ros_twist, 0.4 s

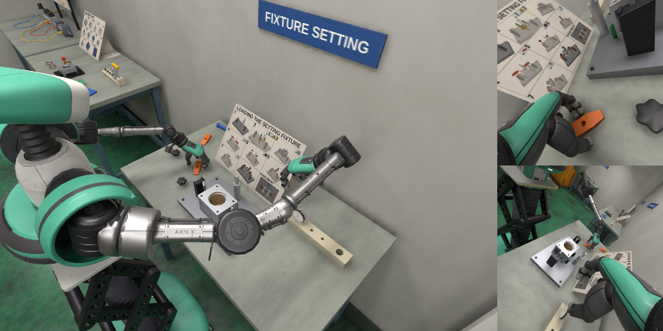R 519 -356 307, 0 0 -100, -19 98 0, 44, tips 15 17 124, 24 76 125, 7 77 125, -10 40 66, -21 39 59. L 514 214 16, 0 0 -100, -68 73 1, 46, tips 15 -16 125, 23 -77 125, 7 -77 125, -10 -40 66, -22 -39 59. Base. Camera 8 -691 963, 50 53 -68, 73 -68 0

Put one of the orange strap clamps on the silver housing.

right_twist: {linear: {x: 0.000, y: 0.000, z: 0.000}, angular: {x: 0.00, y: 0.00, z: 0.00}}
right_gripper: {position: 0.045}
right_thumb: {thumb_x: 0.000, thumb_y: 0.000, thumb_z: 0.000}
right_index: {index_x: 0.000, index_y: 0.000, index_z: 0.000}
right_middle: {middle_x: 0.000, middle_y: 0.000, middle_z: 0.000}
right_ring: {ring_x: 0.000, ring_y: 0.000, ring_z: 0.000}
right_little: {little_x: 0.000, little_y: 0.000, little_z: 0.000}
left_twist: {linear: {x: -0.001, y: -0.002, z: -0.001}, angular: {x: 0.00, y: 0.00, z: 0.00}}
left_gripper: {position: 0.033}
left_thumb: {thumb_x: 0.000, thumb_y: -0.020, thumb_z: 0.000}
left_index: {index_x: 0.000, index_y: 0.014, index_z: 0.000}
left_middle: {middle_x: 0.000, middle_y: 0.019, middle_z: 0.000}
left_ring: {ring_x: 0.000, ring_y: 0.000, ring_z: 0.000}
left_little: {little_x: 0.000, little_y: 0.000, little_z: 0.000}
cmd_vel: {linear: {x: 0.000, y: 0.000}, angular: {z: 0.000}}
